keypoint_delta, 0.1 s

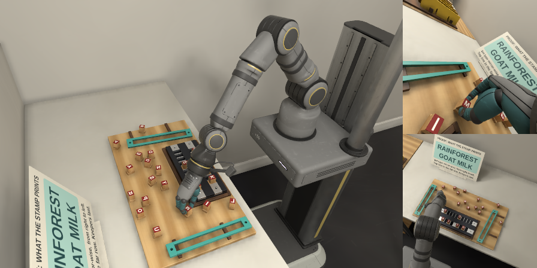R -6 712 539, 0 100 0, -66 0 -75, 6, tips 13 25 104, 13 51 105, 5 37 56. Base. Camera 754, 3 63 77, 100 -5 0

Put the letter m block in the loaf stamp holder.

R500477500495501496503501505t501512496i502488496m500500498 B500500500
